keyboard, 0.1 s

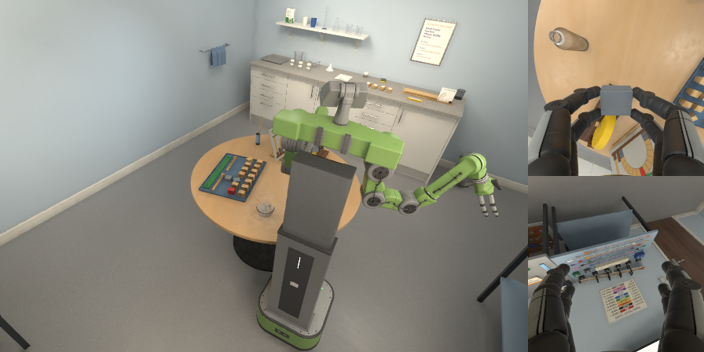R 1084 822 964, 70 71 -9, 45 -34 82, 126, tips 18 -74 147, 18 74 147, -18 74 147, -18 -74 147. L 399 1001 1644, 0 100 0, -100 0 -2, 41, tips 18 29 146, 18 -28 146, -18 -28 147, -18 29 147. Base. Camera 1332, 3 61 79, 100 -6 0

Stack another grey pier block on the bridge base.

L> x16 B 17 -17 1.9
